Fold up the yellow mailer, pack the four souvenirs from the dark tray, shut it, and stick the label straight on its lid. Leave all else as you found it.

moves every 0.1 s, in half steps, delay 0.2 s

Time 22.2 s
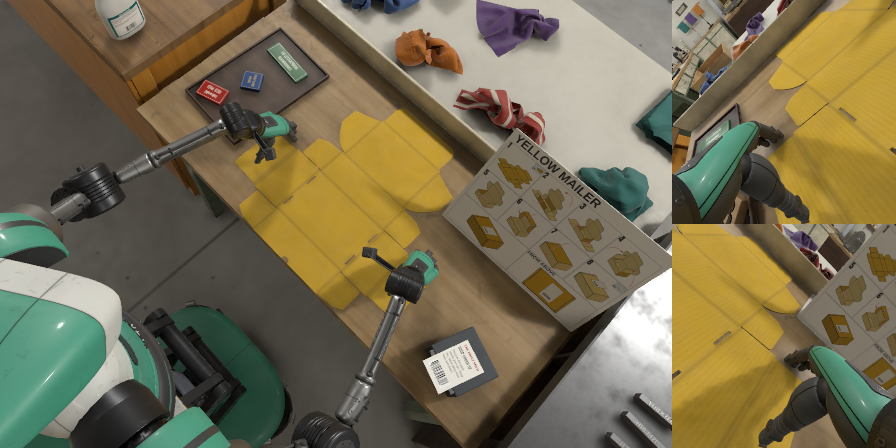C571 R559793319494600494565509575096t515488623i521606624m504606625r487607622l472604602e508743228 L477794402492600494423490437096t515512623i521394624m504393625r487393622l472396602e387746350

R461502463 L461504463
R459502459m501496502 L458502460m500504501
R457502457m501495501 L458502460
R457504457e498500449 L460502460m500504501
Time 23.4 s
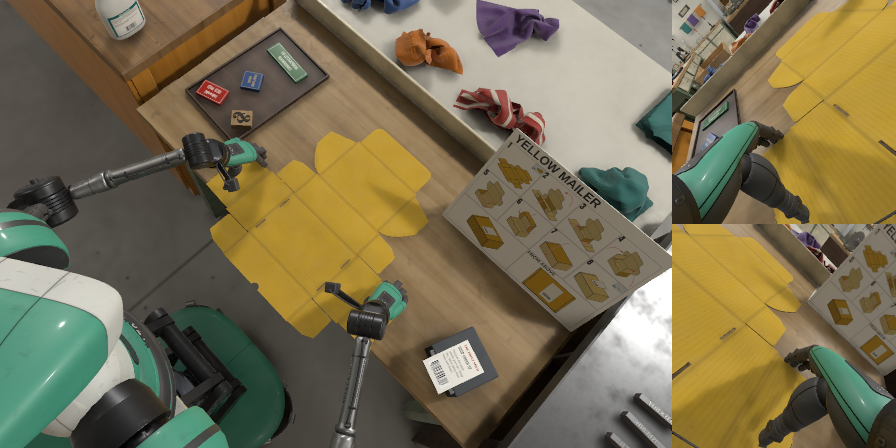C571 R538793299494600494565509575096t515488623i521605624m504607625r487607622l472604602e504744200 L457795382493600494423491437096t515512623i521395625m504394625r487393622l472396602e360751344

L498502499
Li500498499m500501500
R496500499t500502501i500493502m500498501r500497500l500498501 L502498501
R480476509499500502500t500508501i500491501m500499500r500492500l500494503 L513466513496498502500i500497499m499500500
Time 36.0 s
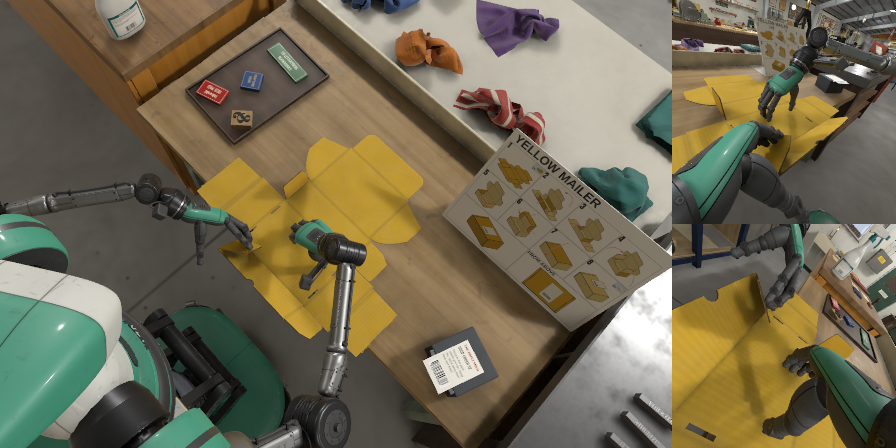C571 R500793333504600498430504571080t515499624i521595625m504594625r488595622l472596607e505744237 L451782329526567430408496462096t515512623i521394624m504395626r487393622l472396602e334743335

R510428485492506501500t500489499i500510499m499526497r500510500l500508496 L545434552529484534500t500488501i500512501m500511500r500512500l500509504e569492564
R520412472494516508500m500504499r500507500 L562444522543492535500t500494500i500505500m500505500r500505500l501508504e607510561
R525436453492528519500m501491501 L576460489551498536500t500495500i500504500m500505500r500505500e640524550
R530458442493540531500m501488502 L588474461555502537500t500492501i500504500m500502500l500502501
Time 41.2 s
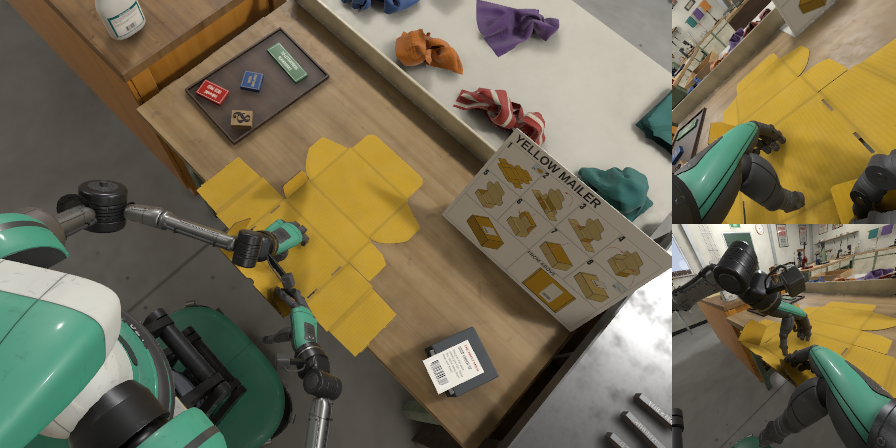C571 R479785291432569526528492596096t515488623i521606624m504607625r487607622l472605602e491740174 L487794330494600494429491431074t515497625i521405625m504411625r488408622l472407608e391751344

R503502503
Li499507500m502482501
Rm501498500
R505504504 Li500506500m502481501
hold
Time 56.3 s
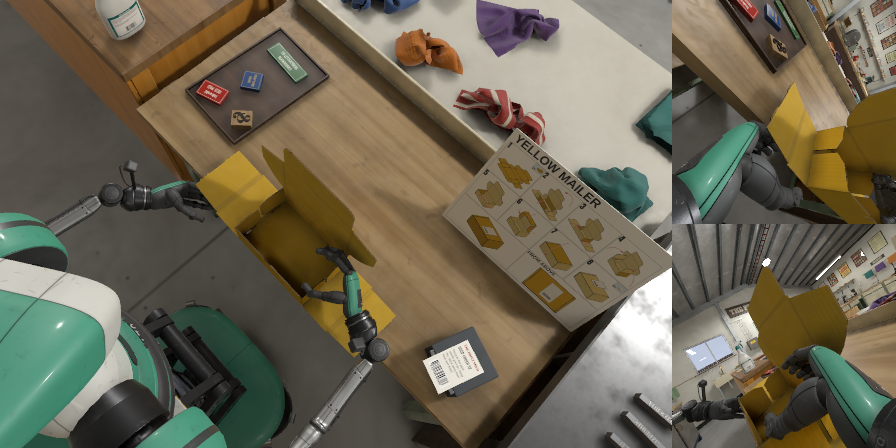C571 R503773316414517548539463584070t516506623i521591625m504591625r488591622l480582609e483762211 L437790357586517452464454419063t515492625i521413625m504413625r488413622l473410609e329752302

Rt484489496l491499501 L525462495559532497500t501483499i500509500m500504500r500501500l500501500
Rl491499501 L526466493557536497500t501478497i500512499m500506499l500498500
Rl491497502 L528470494555538496500t500507500i501499500m500501500
Rt485489497l491498501 L529472493555538496500
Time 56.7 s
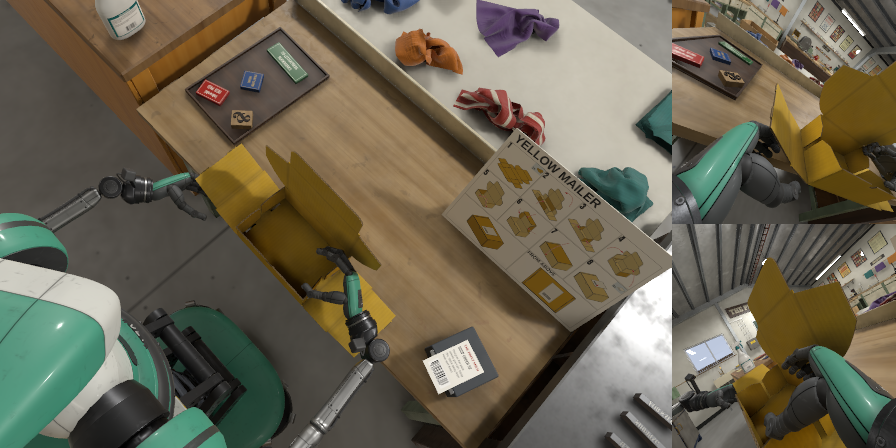C571 R503773316414517548539463584070t516506623i521591625m504591625r488591622l480583609e483762211 L440782356576537447447490416048t515480624i520418625m504416625r488416622l473414609e329752304

L531474494555540496500i501492500
Rl491497501 L532476495552542496500i501494500
Rl490499501 L534480497551542495500
Rl491500501 L534482497550544492500
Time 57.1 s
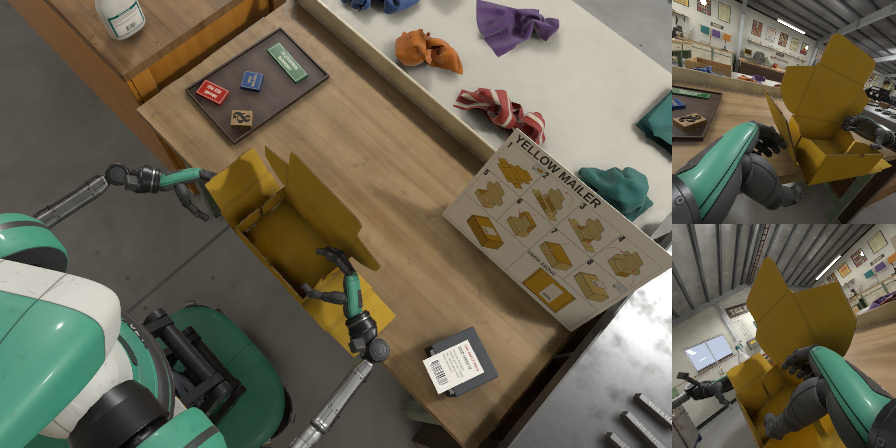C571 R503773315414517548539463584070t517506623i521591625m504591625r488591622l480582609e483762211 L445777354562556446426521436058t515490625i521417625m504416625r488415622l473413609e332753311

Rl491497502 L537482496549546491500
Rl491498501 L540486499546548488500i501498500
Rl491499501 L544488500544548487500i501499500
Rl491497501 L544488500541550487500
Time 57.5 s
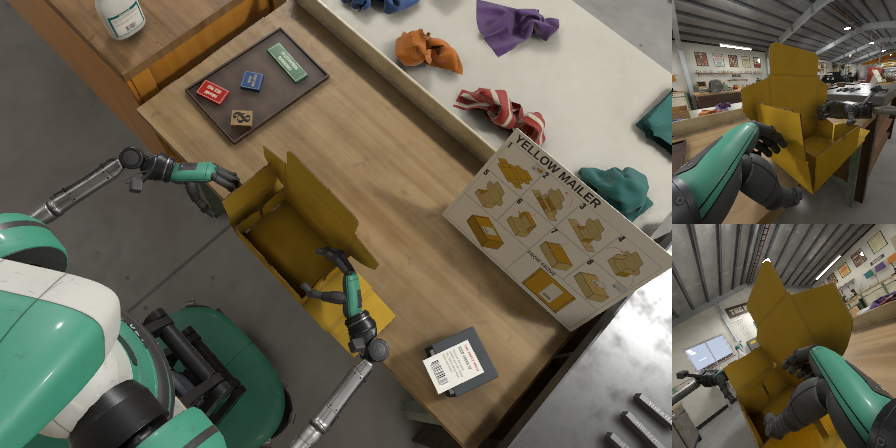C571 R503773316414517548539463584070t517506623i521591625m504591625r488591622l480582609e483762211 L451774353550572451413542474061t515491625i521414625m504416625r488415622l473413609e338754321

Rl490499501 L544492500540550486500
Rl491500501 L545500498536550481500
Rl491498502 L549508496533552478500i500498500
Rl491499501 L552512496532554477500
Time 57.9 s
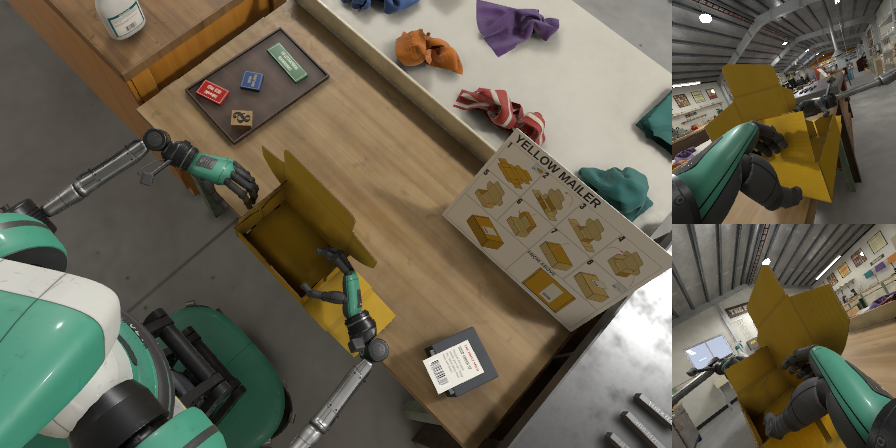C571 R503773316414517548539463584070t517506623i521591625m504591625r488591622l480582609e483762211 L458772353541581458417552519059t515491625i522417625m504416625r488415622l473413609e350755333

L547512497526544480500i500495500
Rl491497501 L534510497516528487500
Rl491499501 L518508497508514494500i500496501
Lm500499500
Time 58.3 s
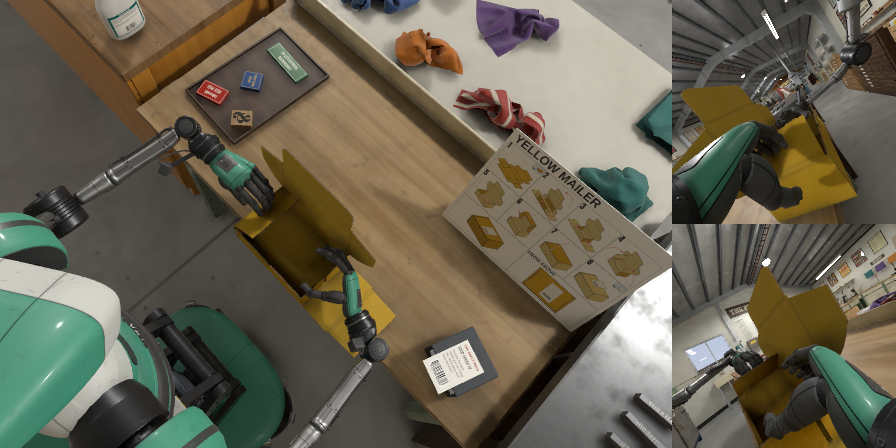C571 R503773316414517548539463584070t517506623i521591625m504591625r488591622l480582609e483762211 L467774352540583461438556555060t515491625i522416625m504416625r488415622l473413609e366755340

Rl491498501 L504504501
Rl491499501
Rl492499501 Li500500499
Rl491498502 L506504499502500504500t500498500i500499499m500502500r500502500l500502500
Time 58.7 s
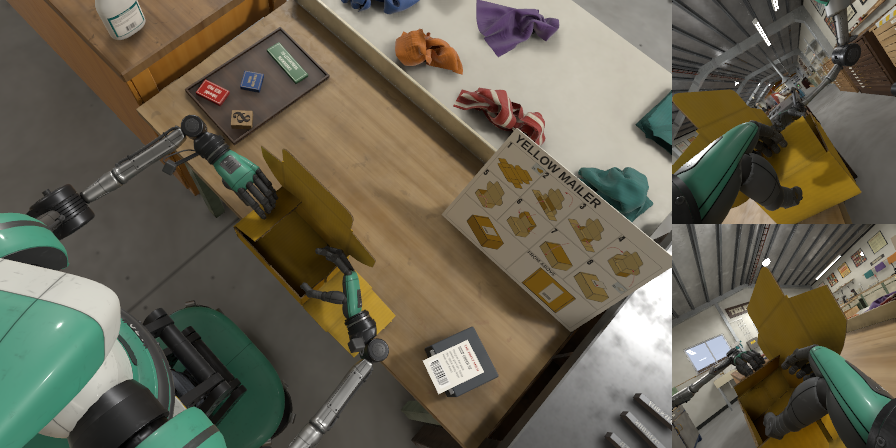C571 R503773316414517548539463584070t517506623i521591625m504591625r488591622l480582609e483762211 L468774352540583461441556558061t515491625i521413626m504416625r488415622l473413609e369755341

Rl491499501 L515512491510504510500i500503500
Rl491498501 L523520485519506518500t500496500i500502500m500501500r500504500l500504500
Rt485489496l491499501 L524524483524504525500t501484499i499509500m500504500
Rl491497501 L519524487525502526500t501477497i499512499m500505500r500504500l500504500
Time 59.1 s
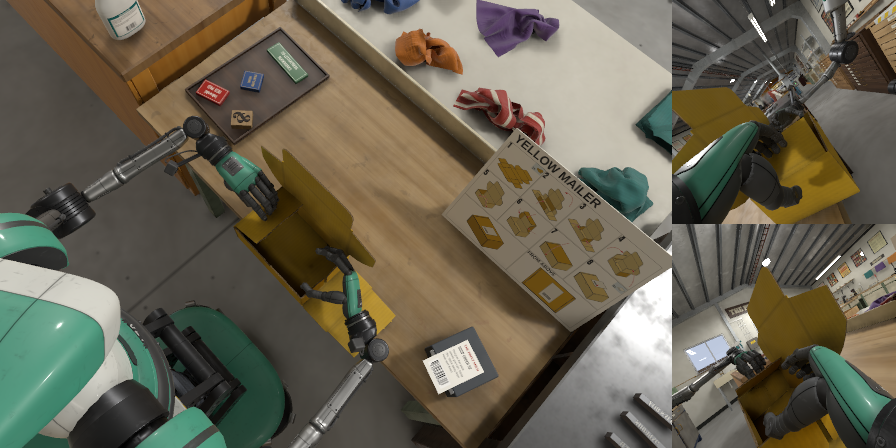C571 R503773316414517548539463584070t517506623i521591625m504591625r488591622l481583609e483762211 L469775351536586464440551561058t515489625i521415626m504418625r488417622l473415609e370754342

Rl491499501 L512524492527502527500t502469492i499518498m500510499r500505500l500504500
Rt485489497 L511526493527500527500t502475493i500513498r500505500l500504500
L512530492527500527500t502475493i500513498m500510499r500505500l500504500
L513532490524500525500t502480494i500509498r500506500l500506500
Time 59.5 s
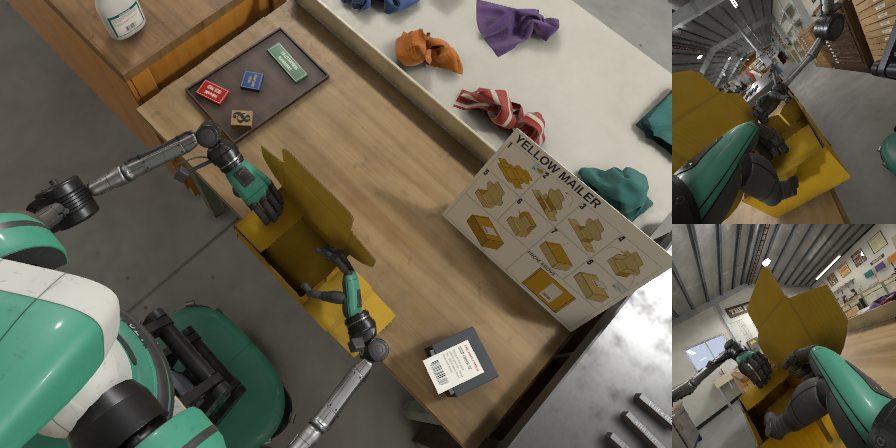C571 R502773316414517548539463584070t517506622i521591625m504591625r488591622l480582609e483762211 L470780350519596481434527570034t515475623i520427625m504425624r488422622l473421609e372751346

Rl492499501 L512536492518500520500t502480495
L511538493513500513500t501485497i500501500m500500501
L508540494t501491499i500496501m500497501
L507538495502502504500t501490498i500498501m500498500
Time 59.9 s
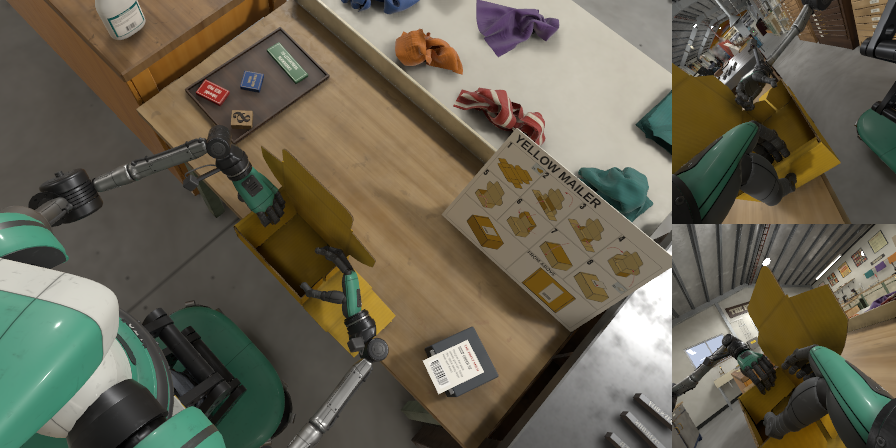C571 R502773316414517548539463584070t517506623i521591625m504591625r488591622l480583609e483762211 L470784350504600497431505572023t516472622i520435623m504433623r488429622l473427609e375749348

Rl492498501 L504530498502500504500t502478493i500507499m500502499
L503520500503500505500t503474490i500511497m500505498
L503512500503500505500t503470489i500514496m500509498r500502500l500502500
Rl490498501 L503510500505500507500t504472489i500514496m500508499r500505500l500505500
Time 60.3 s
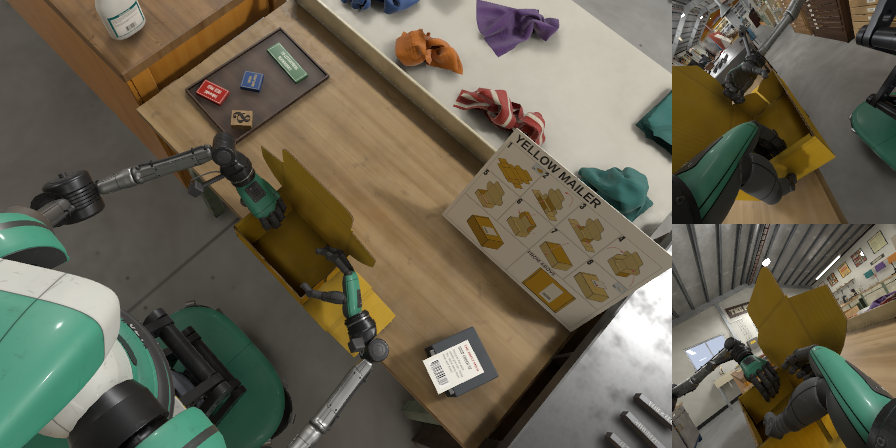C571 R503773316414517548539463584070t517506623i521591625m504591625r488591622l481583609e483762211 L470789351501600500431500572023t515470622i521434624m504432624r488429622l473427609e376749348

Rl491498501 L502510501505500507500t504471489i500515496r500505500l500505500
L500510503505500507500t504471488i499516495m501509498r500504500l500504500
L500512503503500505500t504470487r500505498
Rl491498502 Lr500505498
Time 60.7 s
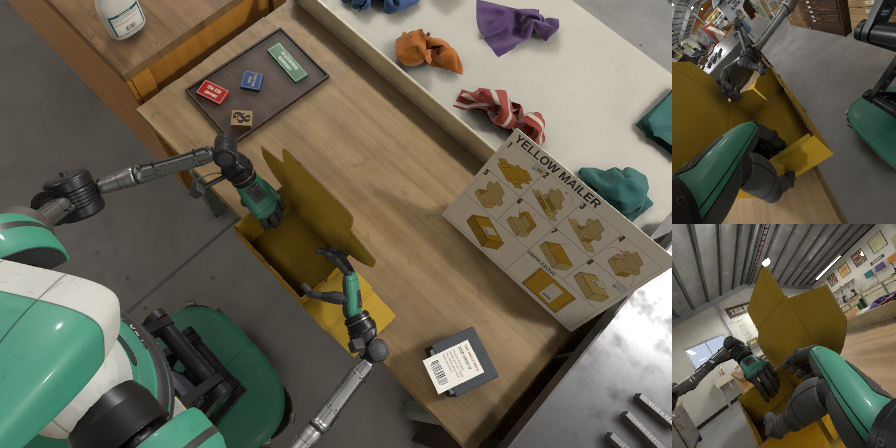C571 R503773315414517548539463584070t517506623i521591625m504591625r488591622l480582609e483762211 L469789351497600504431495572019t515468622i521434624m504433624r488433622l472432609e376749349

hold
Rl491497502
L500510503
L500506503r500503500
Rl491497501 L500504503
Rt486489496l491498501 L500502503
